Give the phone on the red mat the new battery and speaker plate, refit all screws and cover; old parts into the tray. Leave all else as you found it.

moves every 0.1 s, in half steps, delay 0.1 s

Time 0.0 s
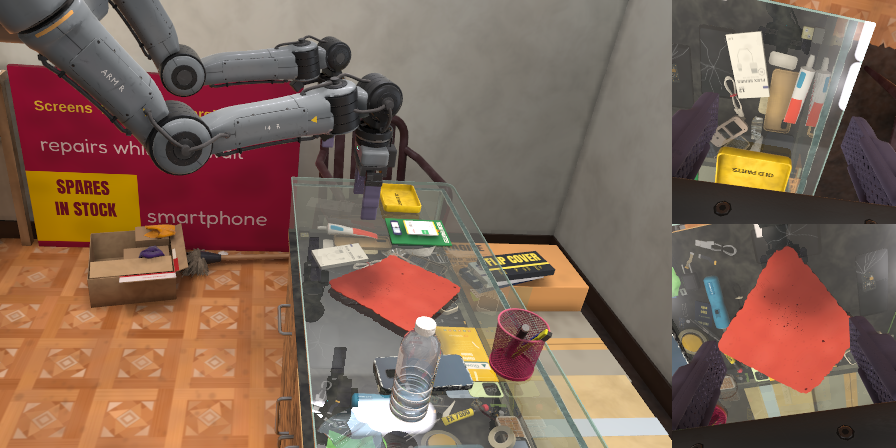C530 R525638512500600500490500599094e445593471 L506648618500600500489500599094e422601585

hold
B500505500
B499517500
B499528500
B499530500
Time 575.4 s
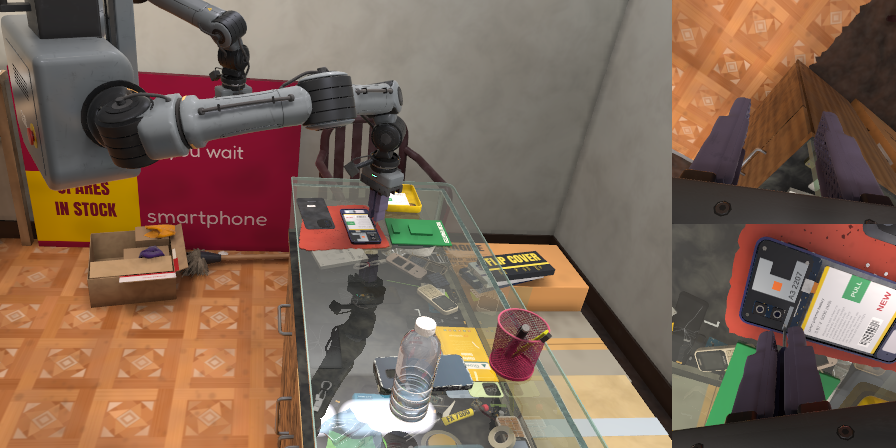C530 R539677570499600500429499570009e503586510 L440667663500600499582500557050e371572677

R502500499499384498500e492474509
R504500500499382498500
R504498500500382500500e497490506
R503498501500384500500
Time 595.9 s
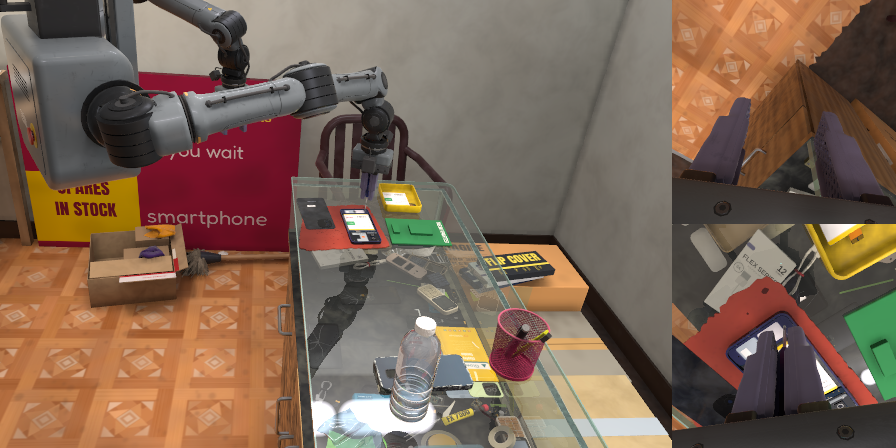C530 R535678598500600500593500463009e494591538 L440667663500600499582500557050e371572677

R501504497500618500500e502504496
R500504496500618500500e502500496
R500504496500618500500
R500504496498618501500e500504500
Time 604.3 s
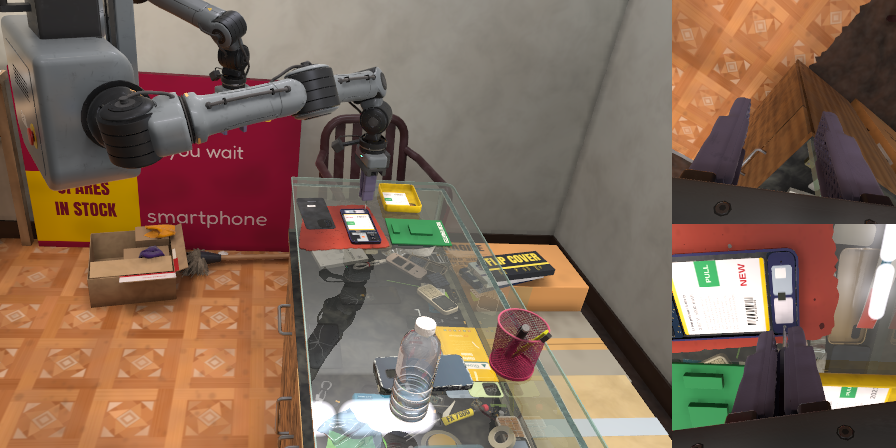C530 R534678597500600500470500595009e495591536 L440667663500600499582500557050e371572677

R502492499501452502500
R502496496500406500500e496474500
R501498497499386498500
R502500499500384500500
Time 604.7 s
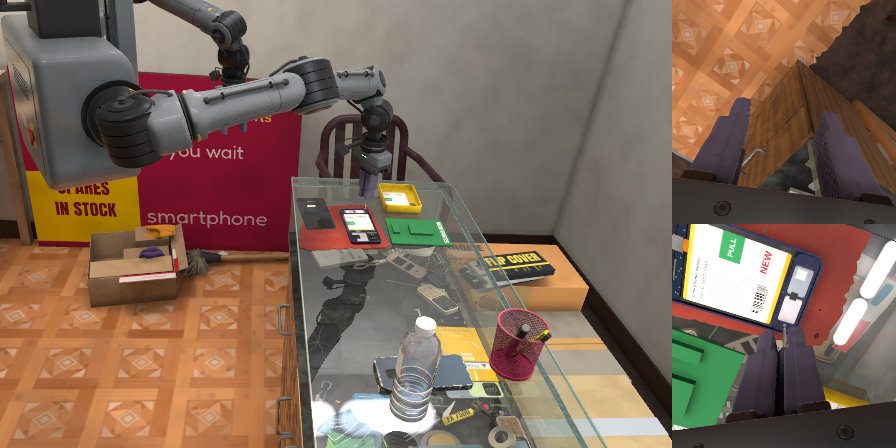C530 R534676597500600500429500570009e495588536 L440667663500600499582500557050e371572677

R503500501500386500500
R504498500500388500500
R502500499500388500500e495488503
R503500501500390500500e499498498
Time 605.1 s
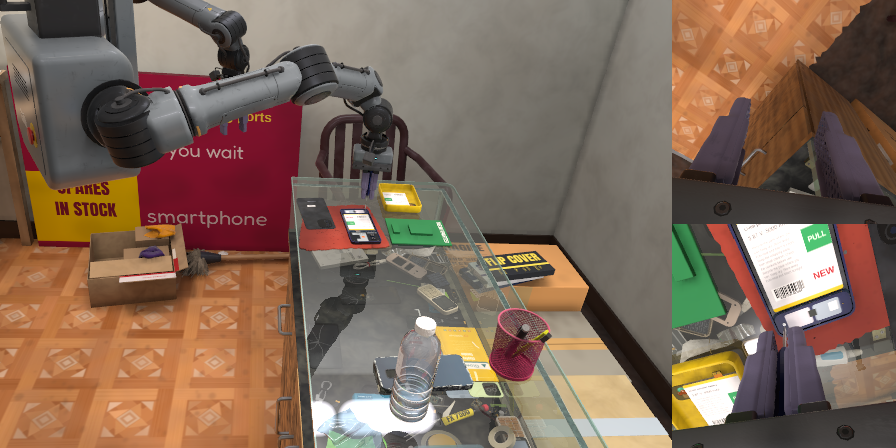C530 R535676597500600500400499490009e493584538 L440667663500600499582500557050e371572677

R503500501500390500500e500502500
R504500502500390500500e499504503
R502500503500388500500e499504503
R499500503500388500500e500502500
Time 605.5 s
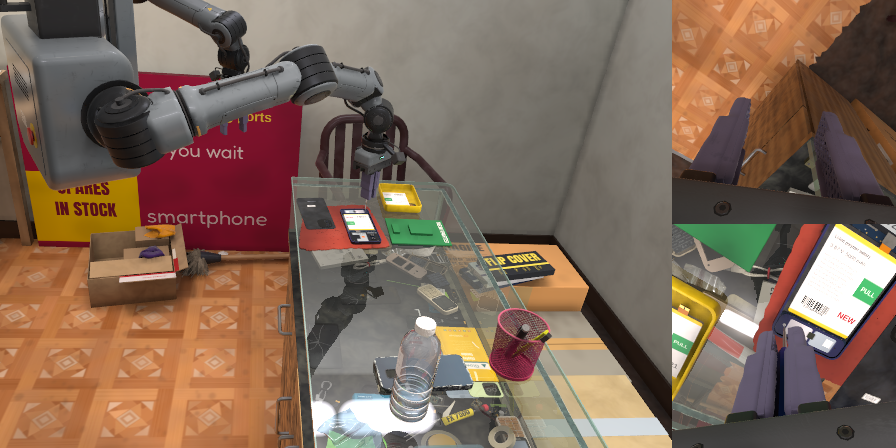C530 R536677597500600500442500419009e493584538 L440667663500600499582500557050e371572677

R499500503500388500500e501506502
R501500502500386500500e499502503
R501500502500384500500e500502500
R499500503500382500500e500502500
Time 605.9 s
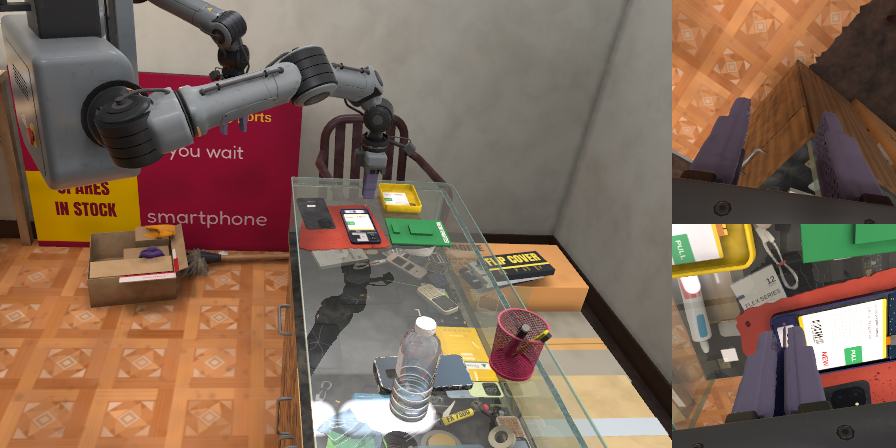C530 R536676597500600500525500403009e493584539 L440667663500600499582500557050e371572677

R499500503500382500500e501506502
R498500504500382500500e500502500
R497500502500384500500e502504499
R496500500500382500500e502502499
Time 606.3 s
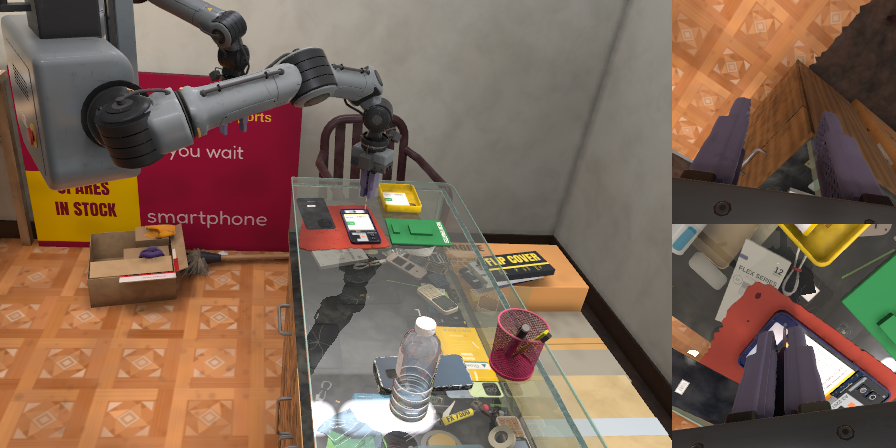C530 R535676598500600500586500450009e493585539 L440667663500600499582500557050e371572677

R497502499500382500500e501496497
R497502499500384500500e501496497
R499502498500384500500e501496497
R499502498500384500500
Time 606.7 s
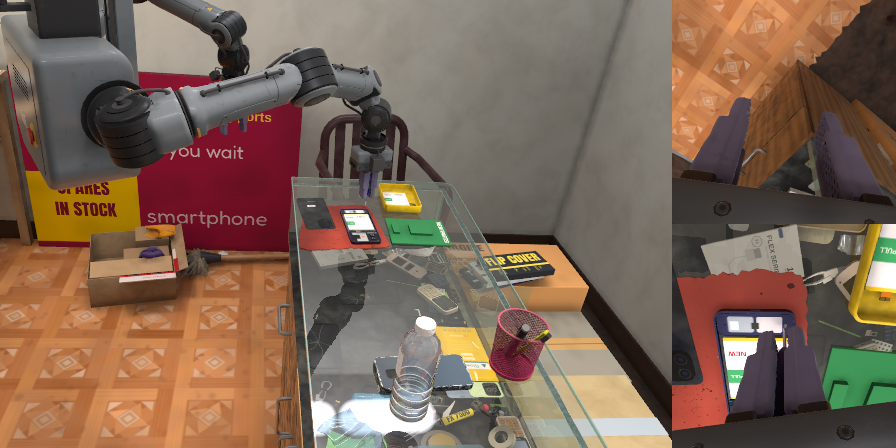C530 R534677598500600500588500547009e493585538 L440667663500600499582500557050e371572677

R498502497498414501500
R499502498500462500500
R498506501
R501506502
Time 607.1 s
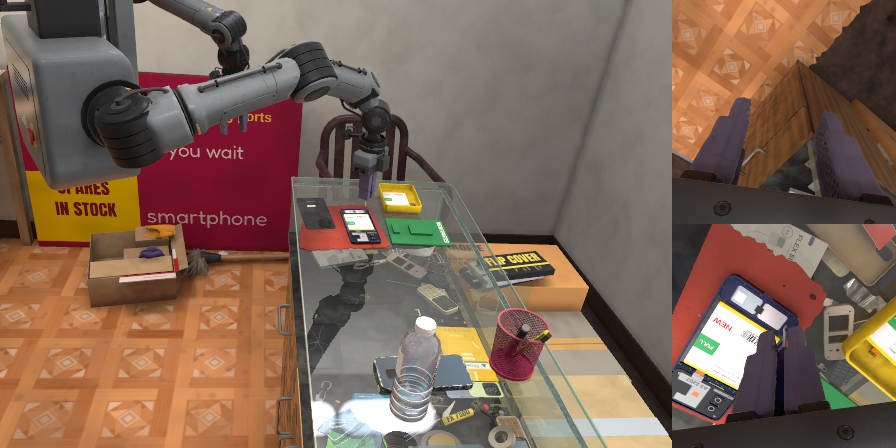C530 R534677598500600500555500584009e492582538 L440667663500600499582500557050e371572677

R501504502500514500500
R500504500500536500500
R500504500500560500500e510530497
R500504500500580500500
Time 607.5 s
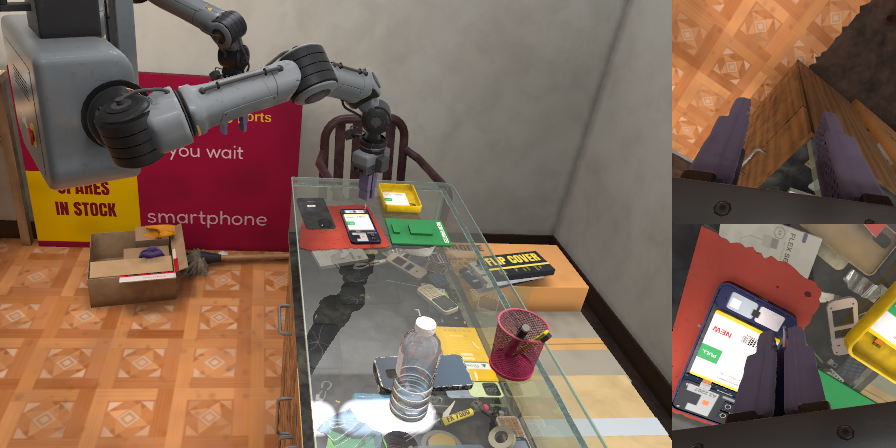C530 R534678598500600500569500572009e493583538 L440667663500600499582500557050e371572677

R502504499501596502500
R502504499501610502500
R502504499498618501500
R501504497498620501500e500514504
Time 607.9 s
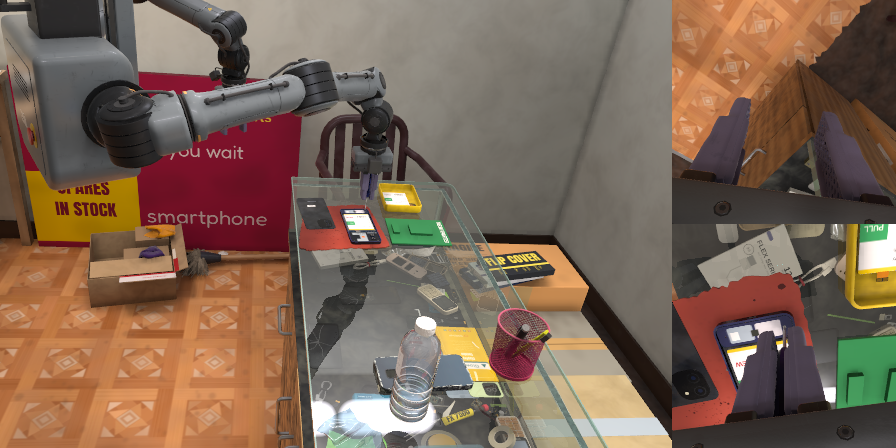C530 R535678598500600501600500505009e495590538 L440667663500600499582500557050e371572677

R501504497500618500500
R501504497500618500500e502506499
R501504497500620500500e500500500
R501504497500618500500e500500500
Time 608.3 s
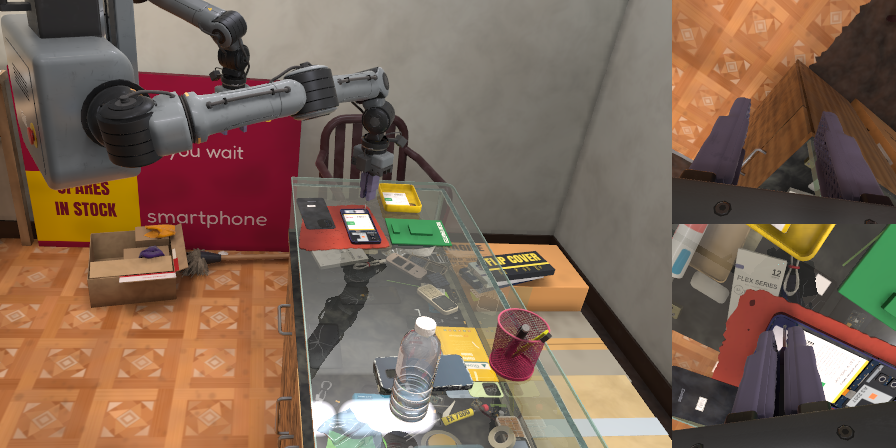C530 R535678598500600500566500425009e495592538 L440667663500600499582500557050e371572677

R500504496500618500500
R500504496498618501500e502506496
R500504496498618501500e501498497
R498504497498618501500e501498497
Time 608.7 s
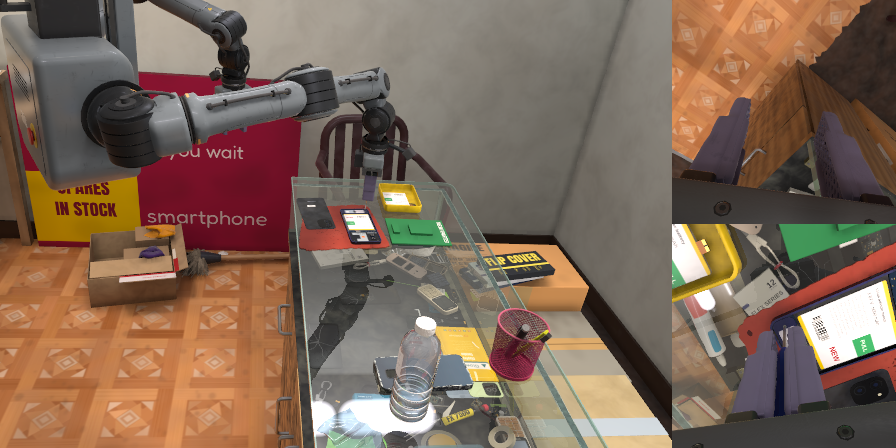C530 R536678597500600500482500402009e495593537 L440667663500600499582500557050e371572677

R497504495500618500500e502502496
R495504496500614500500e502502496
R496504498498612501500e501500497
R496504498498612501500e500500500
